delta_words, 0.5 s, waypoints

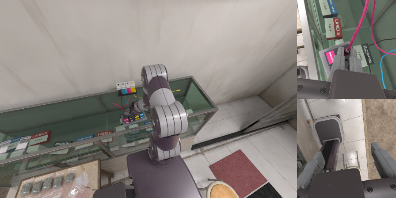R 407 510 -279, 0 100 0, 28 0 -96, 94. L -155 682 426, -70 71 11, 14 -1 99, 11. Base. Head 74 51. Camera 791, 0 78 63, 100 0 0

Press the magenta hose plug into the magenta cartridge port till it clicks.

R right 0 L left 10 down 21 near 1 tipaway 1 close 11 B500500500
